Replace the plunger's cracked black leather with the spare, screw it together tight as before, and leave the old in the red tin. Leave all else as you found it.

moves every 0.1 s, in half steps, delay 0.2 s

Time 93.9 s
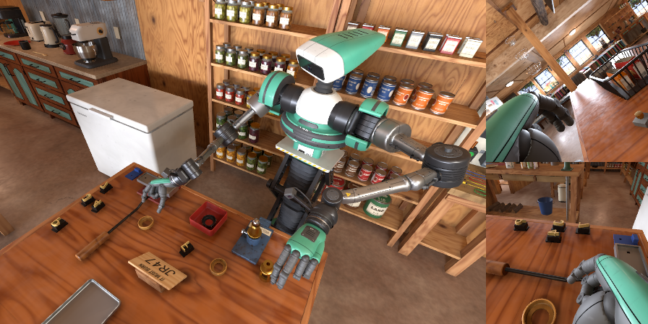C539 R423681405467581451417500556048t515503624i515590625m506543574r490540566l478540559e490654493 L532638318466582454549558565046t515484624i524423625m506423625r490460566l478461559e643595375

R495512490
R492524482
R489534476
R488540472
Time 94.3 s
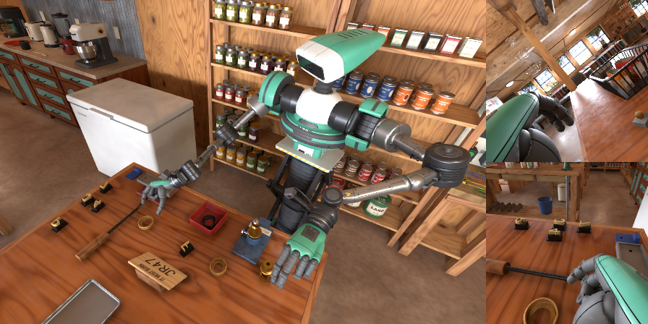C539 R422682404467581451417500556048t515503624i515590625m506543574r490540566l478540559e490654492 L532638318466582454549558565046t515484624i524423625m506423625r490460566l478461559e643595375

R486542474
R486536476499500501500
R491530480
R493518488
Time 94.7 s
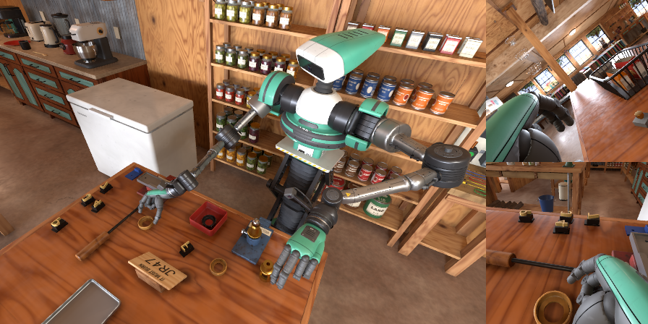C539 R419691398467581451417500556048t515503624i515590625m506543574r490540566l478540559e493652486 L532638318466582454549558565046t515484624i524423625m506423625r490460566l478461559e643595375

R496512493
hold
hold
hold
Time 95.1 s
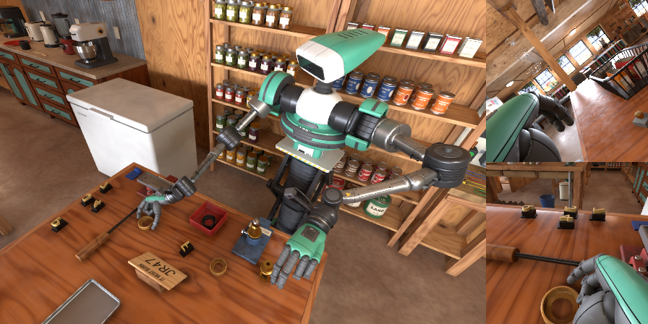C539 R418694396466580451417500556048t515503624i515590625m506543574r490540566l478540559e494651481 L532638318466582454549558565046t515484624i524423625m506423625r490460566l478461559e643595375

Rt499506500i500494500
Rt499511500i500488500
Rt499512500i500488500
Rt500511500i500488500
Rt500499500i500499500
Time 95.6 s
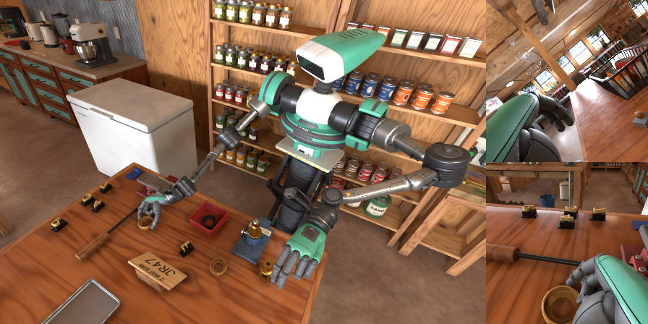C539 R418694395466580451417500556041t515508624i515584625m506543574r490540566l478540559e494651481 L532638318466582454549558565046t515484624i524423625m506423625r490460566l478461559e643595375

Rt500503500i501496500r500500499l501500499
Rt500507499i501492499m500500497r500500497l501500497
Rt500508499
R500496500t500510499i501491499m500500497r500500497l500500497
R500490500m500500497r500500497
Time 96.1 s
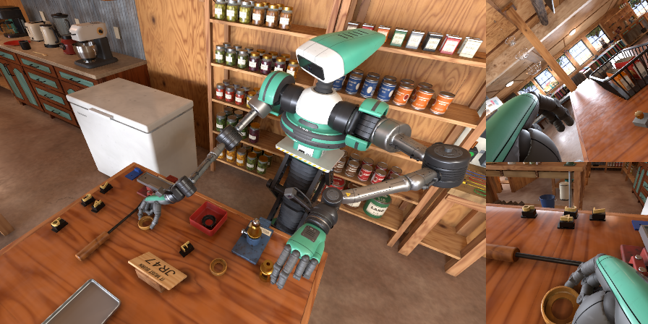C539 R418694396466580451417500556034t516512624i515578625m506543572r490540564l479540557e494651481 L532638318466582454549558565046t515484624i524423625m506423625r490460566l478461559e643595375

R501478501i501491499m500500497r500500497l500500498
R506466500500498500500m500500497r500500497l501501498
R520458499500494500500e487500520
R537456499500488500500m500500497r500501497l500501498
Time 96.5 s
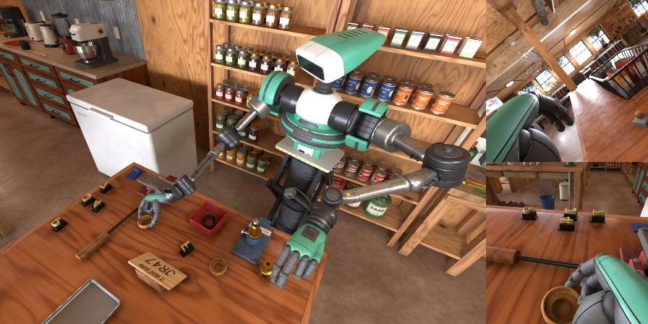C539 R418692396466580451417500556033t515513624i515578625m506544568r490540561l479540555e494651481 L532638318466582454549558565046t515484624i524423625m506423625r490460566l478461559e643595375

R557460501500482500500
R576468500500476500500m500500497l500500498
R589470498500472500500m500501498r499501498l500501498
R596472497500468500500
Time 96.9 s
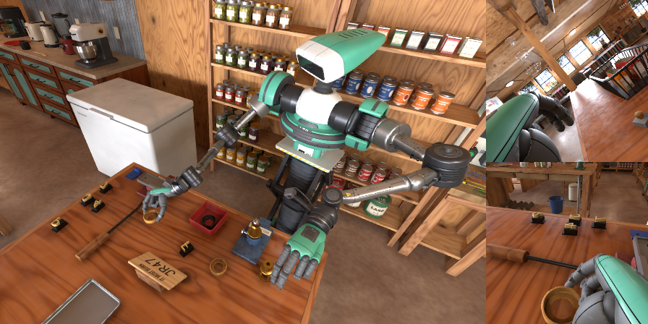C539 R425684395470580448413500550033t515513624i515578625m507544565r490541558l479541553e492653487 L532638318466582454549558565046t515484624i524423625m506423625r490460566l478461559e643595375

R598472498501468499500
R598474498501468499500m500501499r500502499e498512537
R596472497500468500500e497508533
R596472497499468499500e498506528
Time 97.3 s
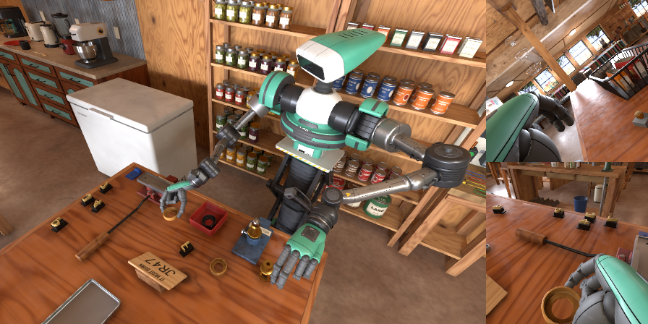C539 R446678395482581443404500529033t515513624i515578625m507545563r490542556l478542551e492658497 L532638318465582454549558565046t515484624i524423625m506423625r490460566l478461559e643595375

R598474498500468497500
R596472497500470500500
R596472497500468500500
R596470497500468500500
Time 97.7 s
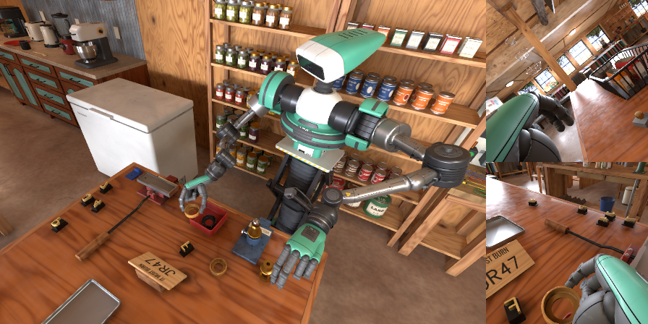C539 R466672394495581441400500507033t515513624i515578625m506545563r490543555l478542551e492659503 L532638318465582454549558565046t515484624i524423625m506423625r490460566l478461559e643595375

R596472497501468499500e500502503
R596474497501470499500e500500497
R596472497499470499500e501500493
R596472497499468499500
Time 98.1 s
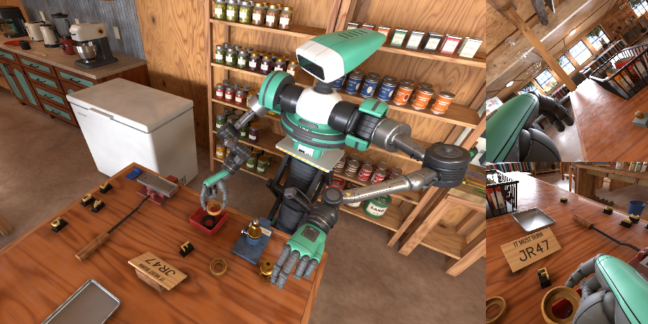C539 R486667394508581442401499486033t515513624i515578625m506545563r490543555l478542551e493660504 L532638318466582454549558565046t515484624i524423625m506423625r490460566l478461559e643595375

R590472497500470500500
R582474497500472500500
R566480496500478500500
R547486497500484497500
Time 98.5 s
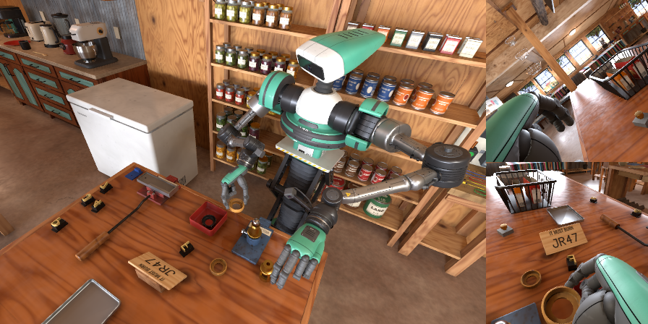C539 R506661393520581444406499466033t515513624i515578625m506545563r490543555l478542551e494661502 L532638318466582454549558565046t515484624i524423625m506423625r490460566l478461559e643595375

R525492499
R510496501500496500500
hold
hold
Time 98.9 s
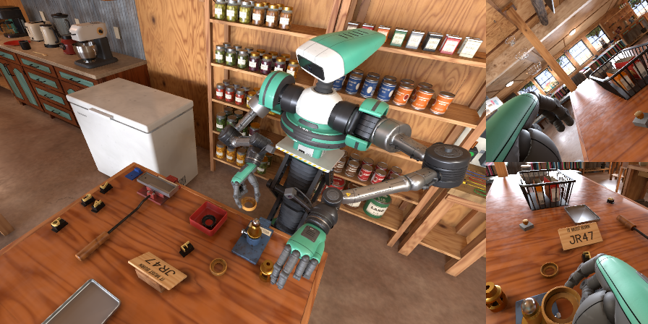C539 R514659393526580446410500457033t515513624i515578625m506545563r490543555l478542551e495661499 L532638318466582454549558565046t515484624i524423625m506423625r490460566l478461559e643595375

hold
R503500494
R507500484
R513500471
R517500461e510494463
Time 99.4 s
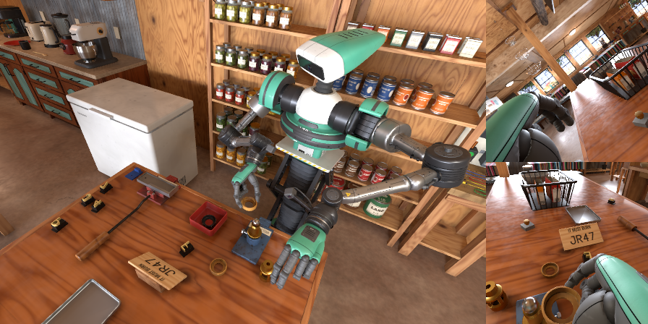C539 R515659392526581447410500456033t515513624i515578625m506545563r490543555l478542551e495661499 L532638318466582454549558565046t515484624i524423625m506423625r490460566l478461559e643595375

R521502454t502509499i500491499e513494457
R521504454e516494457
R519508463
R513512474
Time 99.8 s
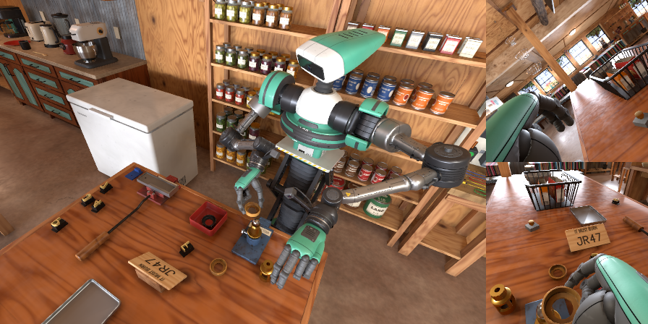C539 R518659385526581447410500456033t516513624i515578625m506545563r490543555l478542551e497660492 L532638318466582454549558565046t515484624i524423625m506423625r490460566l478461559e643595375

R507518487
R503522497t499509499
R500524500
R500524500
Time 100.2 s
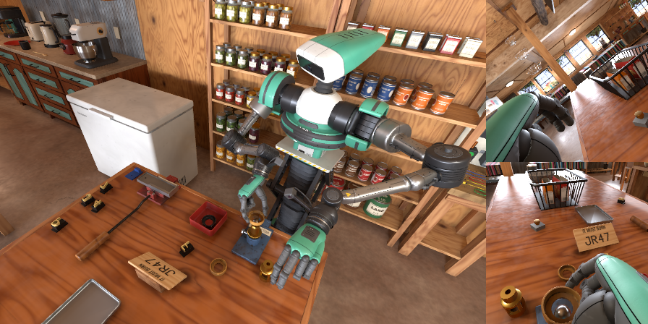C539 R520661379526581447410500456033t517513624i514578625m506545563r490543555l478542551e500660487 L532638318466582454549558565046t515484624i524423625m506423625r490460566l478461559e643595375

R500524500
R500520500
R499514501
R499508501
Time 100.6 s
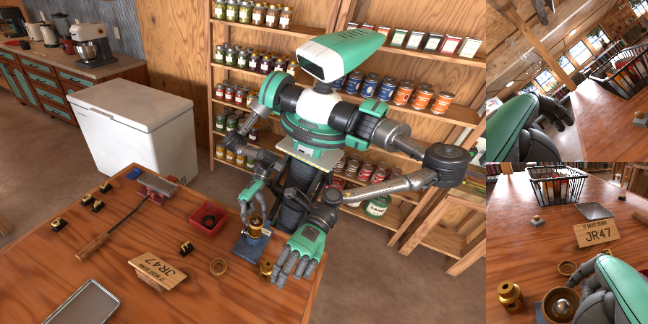C539 R521666379526581447410500456033t516513624i514578625m506545563r490543555l478542551e501662489 L532638318466582454549558565046t515484624i524423625m506423625r490460566l478461559e643595375

hold
R500502500
hold
hold
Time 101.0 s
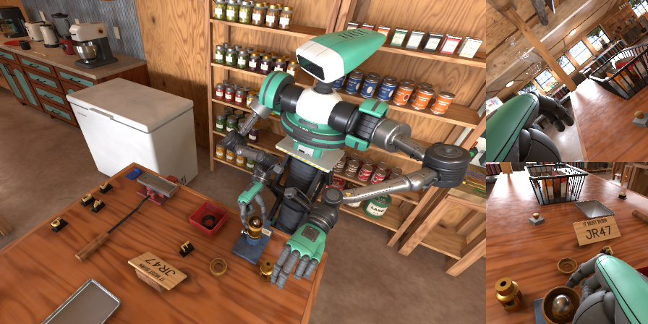C539 R520669379526581447410500457034t516513624i514578625m506545563r490543555l478542551e501663490 L532638318466582454549558565046t515484624i524423625m506423625r490460566l478461559e643595375

hold
R500502500
R500508500
R501518501
R501526501
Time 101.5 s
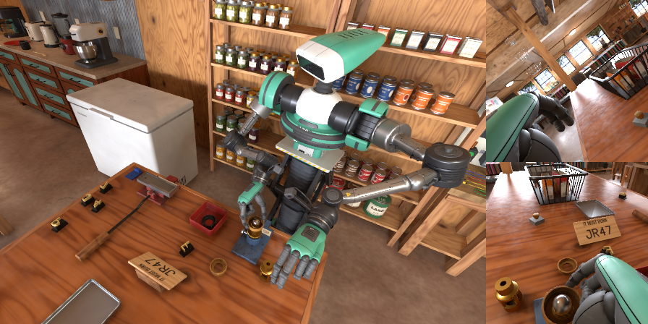C539 R520669379526581447410500457034t516512624i514578625m506545563r490543555l478542551e501663490 L532638318466582454549558565046t515484624i524423625m506423625r490460566l478461559e643595375

R500532500t499509500
R500532500e499504510
R501528501
R499522501
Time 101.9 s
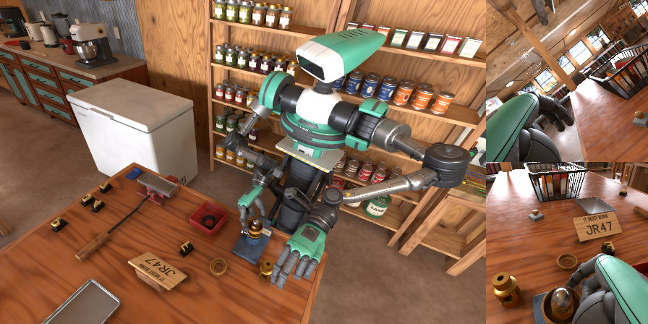C539 R521673379526581447410500457035t516512624i514578625m506545563r490543555l478542551e502664492 L532638318466582454549558565046t515484624i524423625m506423625r490460566l478461559e643595375

R500514500
R500508500
hold
hold
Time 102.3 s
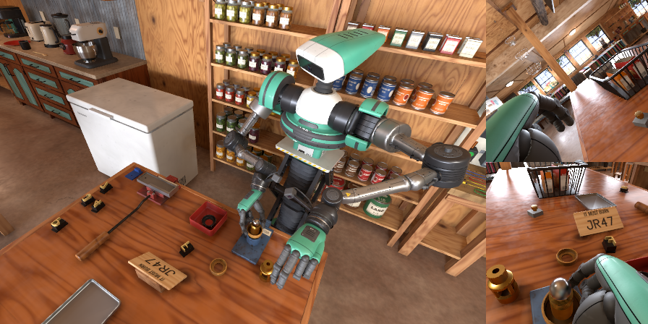C539 R520679379526581446410500457035t515512625i514578625m506545563r490543555l478542551e502665493 L532638318466582454549558565046t515484624i524423625m506423625r490460566l478461559e643596375

Rt500508499i501493499
Rt500503500i500498500
Rt500499500i500501500
Rt500499500i500501500
Rt500498500i500502500
Rt500497500i500502500
Rt500495500i500507500m500499502r500499501l500499501
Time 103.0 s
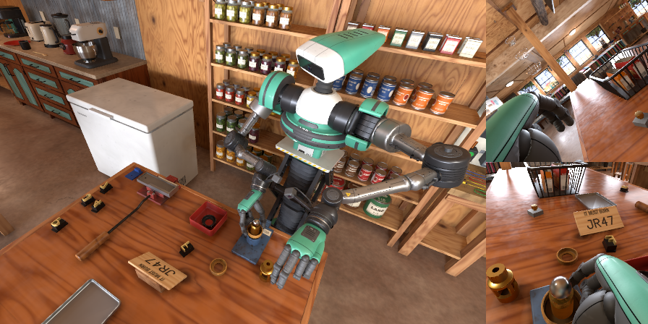C539 R521679379526581447410500457038t515510624i515580625m506545563r490543555l478542551e502665493 L532638318466582454549558565046t515484624i524423625m506423625r490460566l478461559e643596375

Rt500495500i500508500m500499505r500499502
Rm500500506r500499505l501498505
Rm500500506r500499504l500499504
Rm500500506r500499506l501499506
Rm500499505r500499505
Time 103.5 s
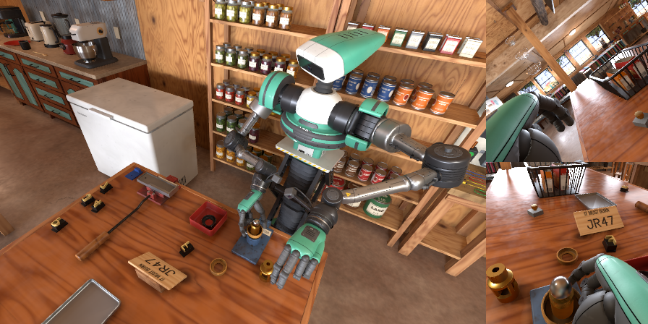C539 R521679379526581447410500457045t515505625i515588625m506544566r490542557l478541552e502665493 L532638318466582454549558565046t515484624i524423625m506423625r490460566l478461559e643596375

R499498501r500499505l501499503
R497492506r500500502
R496484510r500500501l500500501
R491472519
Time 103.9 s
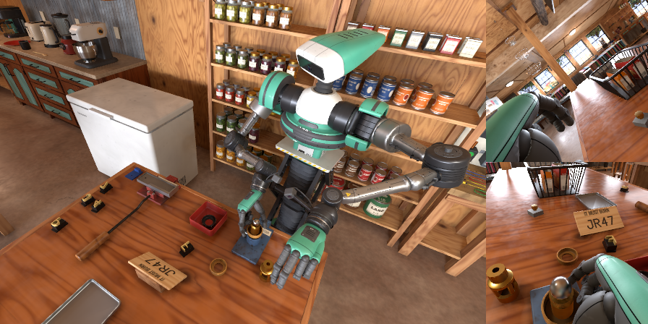C539 R520679379526581447410500456047t515504624i515589625m506544574r490540565l479539558e502665493 L532638318466582454549558565046t515484624i524423625m506423625r490460566l478461559e643596375

R487460526
R488446530
R497436527500498500500e479484502
R513432515500494500500
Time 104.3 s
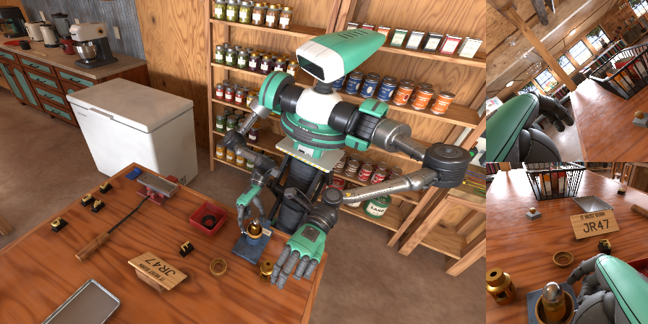C539 R519674383526580446410500457047t515504624i515589625m506544574r490540566l479539559e500664495 L532638318465582454549558565046t515484624i524423625m506423625r490460566l478461559e643596375

R533436503500490500500
R560448488499486499500
R581464477499482499500
R591490473499478499500e525498455
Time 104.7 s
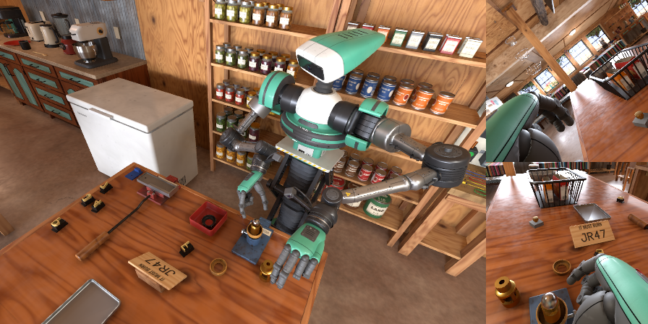C539 R521661386527580447412500453047t515504624i515589625m506544574r490540566l479539559e497661493 L532638318466582454549558565046t515484624i524423625m506423625r490460566l478461559e643595375

R588516473499478499500e526502469
R573544478499482499500e524512489
R556566484499488499500e523518505
R535580492499492499500
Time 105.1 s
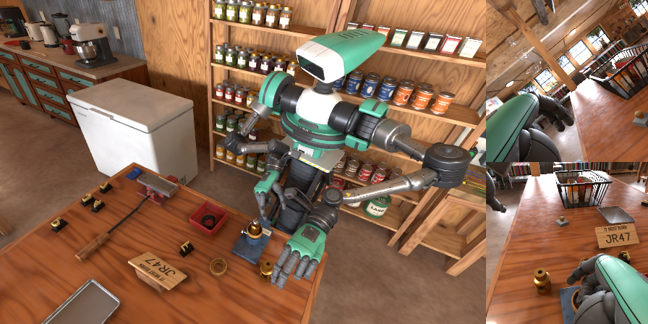C539 R536657382534580450418500443047t515504624i515589625m506544574r490540566l479539559e502661485 L532638318466582454549558565046t515484624i524423625m506423625r490460566l478461559e643596375

R524578495499494499500
R513562498
R508542500
R503520500
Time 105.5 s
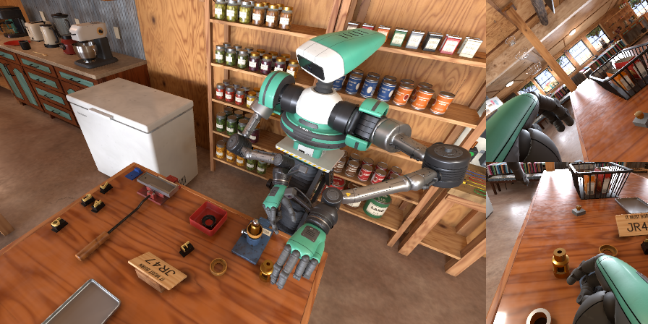C539 R547673379539579453423500436047t515504624i515589625m506544574r490540566l479539559e506665487 L532638318466582454549558565046t515484624i524423625m506423625r490460566l478461559e643595375

hold
hold
hold
R503504497
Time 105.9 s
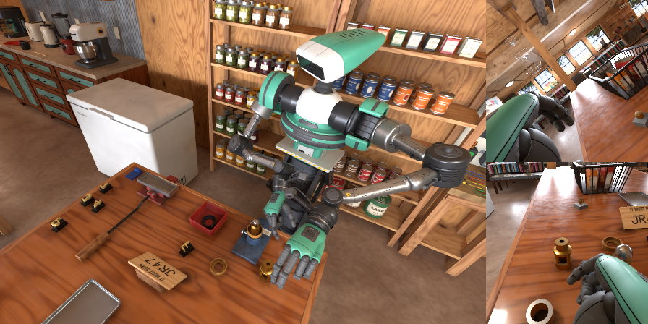C539 R548678378539579453423500436047t515504624i515589625m506544574r490540566l479539559e508666489 L532638318466582454549558565046t515484624i524423625m506423625r490460566l478461559e643595375

R508512491
R515524484
R519532480
R522540477e516502485
R523542475
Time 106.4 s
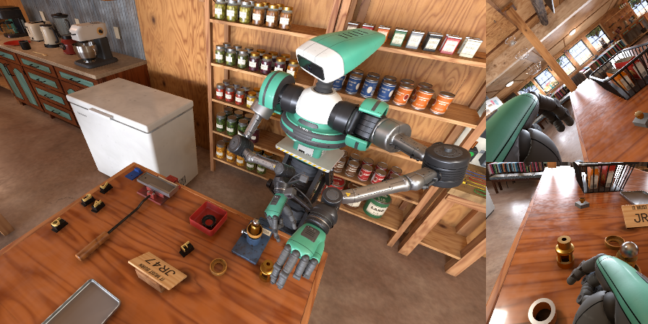C539 R550681377539579453423500436047t515504624i515589625m506544574r490540566l479539559e509667488 L532638318466582454549558565046t515484624i524423625m506423625r490460566l478461559e643595375

R519538477
R516530482
R511520488
R505510494
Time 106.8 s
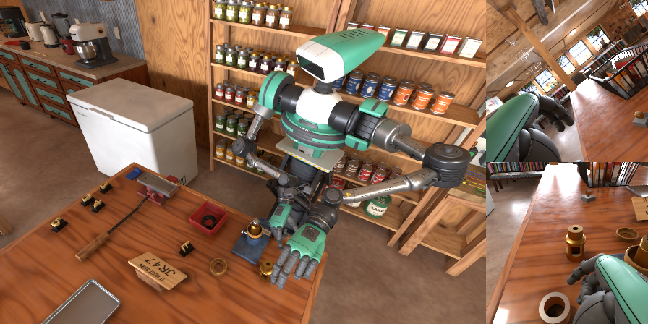C539 R553688372539579453423500436047t515504624i515589625m506544574r490540566l479539559e513667484 L532638318466582454549558565046t515484624i524423625m506423625r490460566l478461559e643595375

R503504497
hold
hold
hold
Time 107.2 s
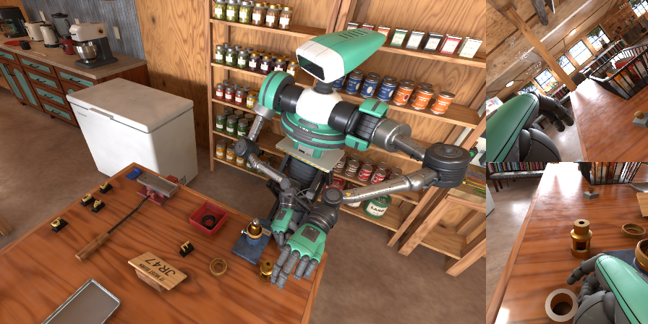C539 R555692370539579453423500436047t515504624i515589625m506544574r490540566l479539559e515668483 L532638318466582454549558565046t515484624i524423625m506423625r490460566l478461559e643595375

Rt499505500i500494500
Rt499511500i500489500
Rt500511500i501488500
Rt500510500i500488500
Rt500509500i500488500
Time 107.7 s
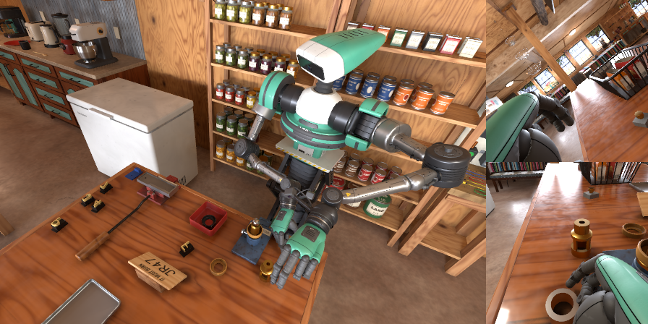C539 R555692370539579453423500436036t515511625i515581625m506544574r490540566l479539559e515668483 L532638318466582454549558565046t515484624i524423625m506423625r490460566l478461559e643595375

Rt500509500i500495500
Rt501501499i501496499
Rt501510498i502488497m500500498r500500498l500500498
Rt502517496i503480495m500500497r500500497
Rt501521496i502479495m500500497r500500497l501500497
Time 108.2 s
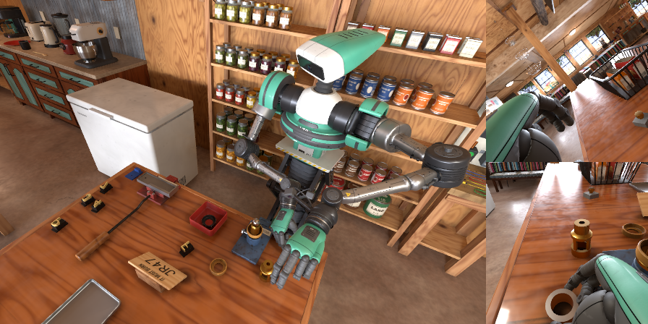C539 R555692370539579453423500436026t515518625i515574626m507544574r490540566l479539559e515668483 L532638318466582454549558565046t515484624i524423625m506423625r490460566l478461559e643595375

R500494500t501522495i502478494m500500497r500500497
R500488500t502522495m500500497r500500497l501501498
R499474501m500500497r500500497l501501498
R496460504m500500497r500500497l500500498
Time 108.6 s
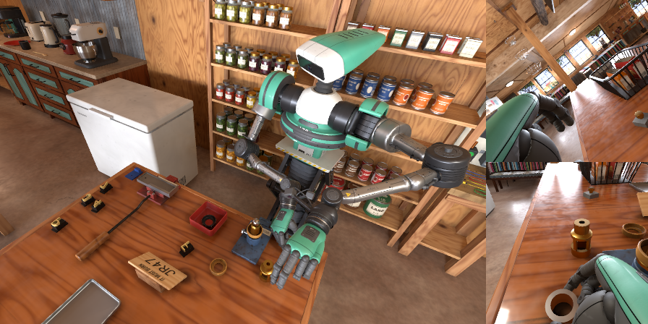C539 R555692370539579453423500436025t514518624i515571625m507544570r490540562l479539556e515668483 L532638318466582454549558565046t515484624i524423625m506423625r490460566l478461559e643595375

R486444509500502500500m500500497l500500498
R472430515500504500500m500500497r500501497l500500498e474486498
R457420523500506500500e468484502
R443414532500510500500m500501498l500501498e462484508
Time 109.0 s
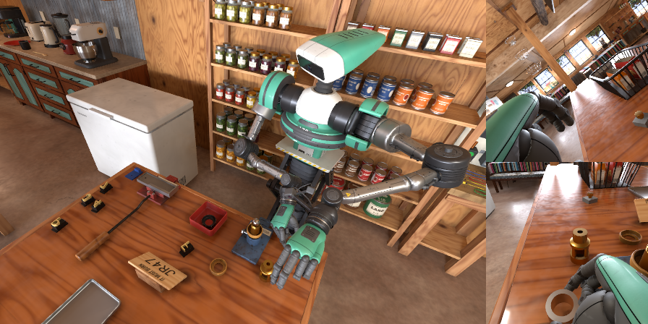C539 R555686370539579453423500436024t515518624i514571625m507544567r490540559l479540554e514667483 L532638318466582454549558565046t515484624i524423625m506423625r490460566l478461559e643595375

R435412538500512500500e462484511
R432410538500512500500m500501498r499501499e462480508
R432412538500512500500e465478508
R431416539500512500500e466478507
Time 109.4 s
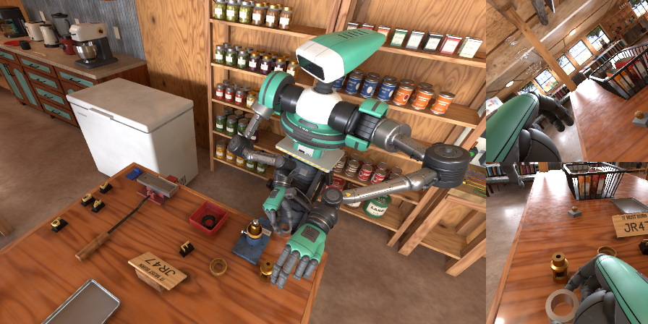C539 R546670375536579450420500440025t515518624i514571625m507544564r491541557l479541552e507664484 L532638318465582454549558565046t515484624i524423625m506423625r490460566l478461559e643596375

R431434539500512500500e467484515
R428460539500512500500e470490526
R429492538501512501500e475498542
R436520536500512500500e479506554
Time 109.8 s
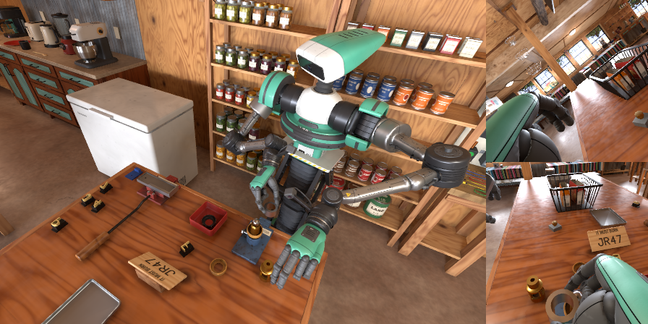C539 R530652384532579447415500448025t515518624i514571625m507545562r490542556l478541551e500660486 L532638318465582454549558565046t515484624i524423625m506423625r490460566l478461559e643596375

R450530530500510500500e485508551
R464526521500508500500
R481514512
hold
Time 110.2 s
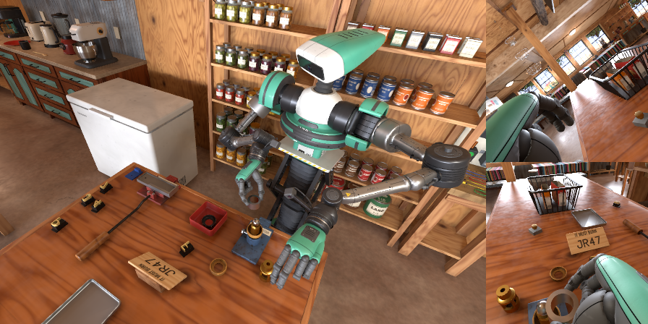C539 R518653391528579445411500454025t515518624i514571625m507545562r490542556l478541551e495661496 L532638318465582454549558565046t515484624i524423625m506423625r490460566l478461559e643596375

hold
hold
R503498494
R507500487
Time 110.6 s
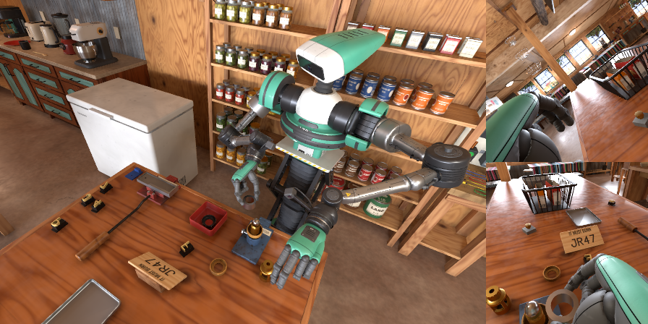C539 R514656393526579444410500457025t515518624i514571625m507545562r490542556l478541551e495661499 L532638318466582454549558565046t515484624i524423625m506423625r490460566l478461559e643595375

R512500473t501522495i504478494r500501499l500501500
R519500463
R522500453
R522502453
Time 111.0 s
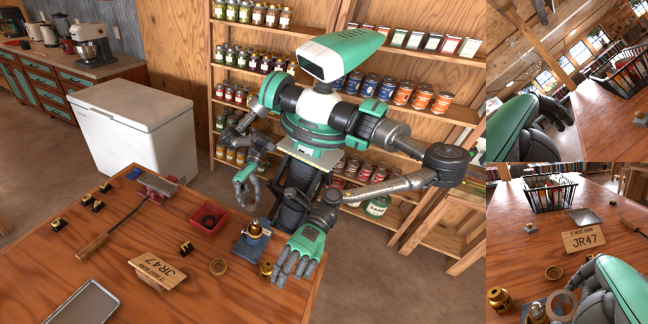C539 R516656390527579444410500457025t515518624i514571625m507545562r490542556l478541551e496661496 L532638318466582454549558565046t515484624i524423625m506423625r490460566l478461559e643595375

R519506463
R512512476
R505518489
R503522497e499502504
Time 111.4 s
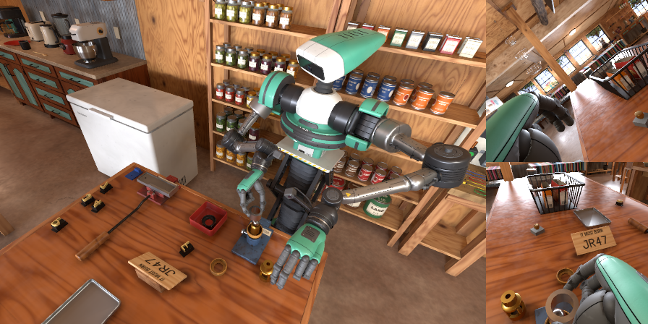C539 R519657382526579445410500457025t513518624i516572625m507545562r490543556l478542551e500661488 L532638318466582454549558565046t515484624i524423625m506423625r490460566l478461559e643595375

R501524501t504521496
R500522500
R500520500
R500518500
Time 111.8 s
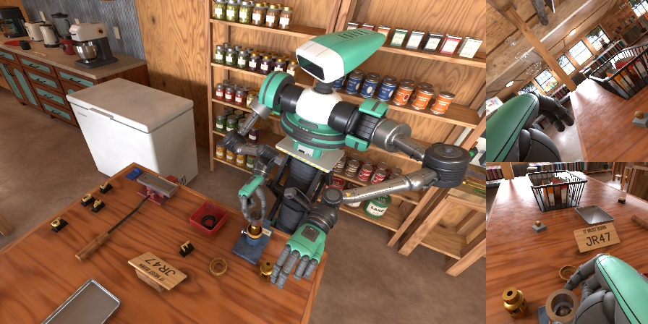C539 R521661379526579445410500457025t513518624i516572625m507545562r490543556l478542551e500661488 L532638318466582454549558565046t515484624i524423625m506423625r490460566l478461559e643596375

R500514503
R500510503
hold
R500500500
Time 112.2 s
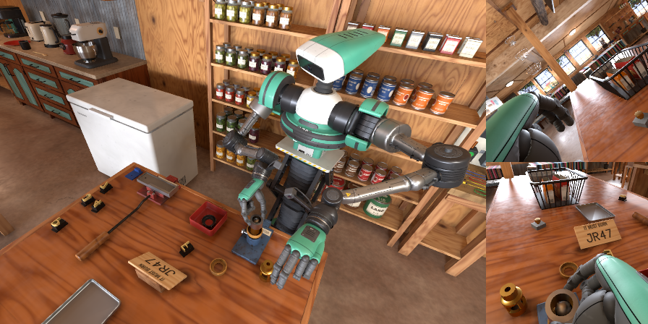C539 R521665379526579444410500457025t515518624i516571625m507545562r490543556l478542551e501663490 L532638318466582454549558565046t515484624i524423625m506423625r490460566l478461559e643596375

hold
hold
R500502500
R500506500
R501514501
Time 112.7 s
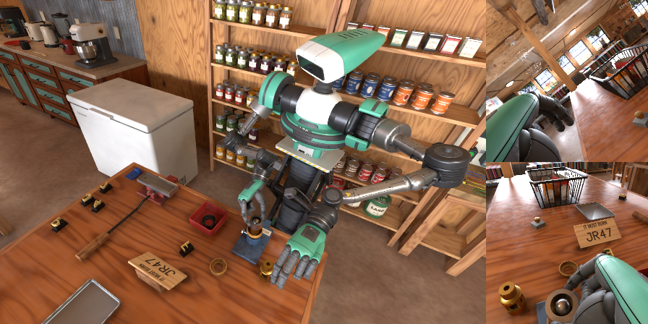C539 R521666379526579444410500457025t515518624i516571625m507545562r490543556l478542551e501663490 L532638318466582454549558565046t515484624i524423625m506423625r490460566l478461559e643596375

R500520503
R499526501
R500528500
R500524500
